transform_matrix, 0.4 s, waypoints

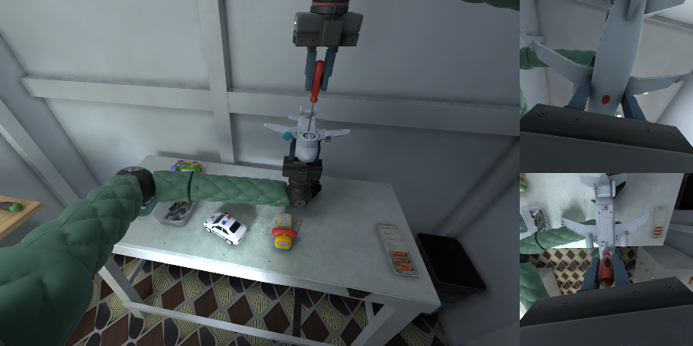R 629 -29 545, 3 1 -100, 18 -98 0, 22. L 651 -28 397, 0 0 100, 0 100 0, 51. Base. Head 9 39. Camera 150 13 685, 76 13 -64, 16 -99 0
right matrix: 0.983 0.181 0.025 0.629 0.180 -0.984 0.007 -0.029 0.026 -0.002 -1.000 0.545; gripper: 0.022
left matrix: 1.000 -0.001 0.000 0.651 0.001 1.000 0.002 -0.028 0.000 -0.002 1.000 0.397; gripper: 0.051
base: 0.000 0.000 0.000
head: 0.164 0.681

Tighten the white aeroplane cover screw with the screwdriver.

right matrix: 0.780 0.625 0.023 0.629 0.625 -0.781 0.012 -0.027 0.025 0.005 -1.000 0.545; gripper: 0.000
left matrix: 1.000 -0.001 -0.001 0.650 0.001 1.000 0.002 -0.028 0.001 -0.002 1.000 0.397; gripper: 0.041
